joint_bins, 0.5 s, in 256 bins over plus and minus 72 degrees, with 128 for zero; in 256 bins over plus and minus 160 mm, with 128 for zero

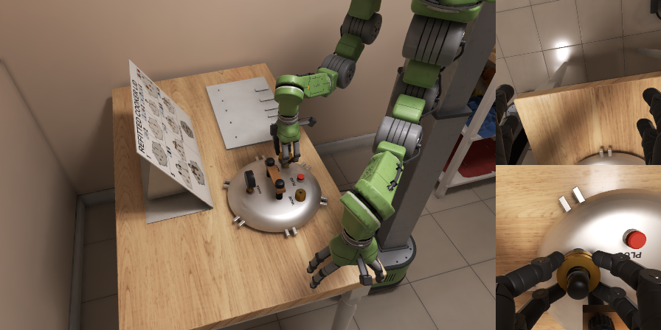R joints -43 -7 47 73 118 150 65, 383 84 868, 0 0 -100, -11 99 0, 27, tips 19 -21 146, 18 21 146, -18 22 146, -18 -21 146. L joints 52 -6 76 43 121 147 -117, 356 552 938, 0 -1 -100, 100 -8 0, 126, tips 18 74 147, 18 -74 147, -18 -74 147, -18 74 147. Torso joints 716. Base. Camera 613 937 1730, -8 -69 -72, -99 15 -3

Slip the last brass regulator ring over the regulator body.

128 129 126 128 129 127 129 24 128 128 128 129 127 128 129 128 128 129 128 129 128 128 128 128 128 128 128 255 128 128 128 128 128 128 128 128 128 128 128 128 128 128 128 128
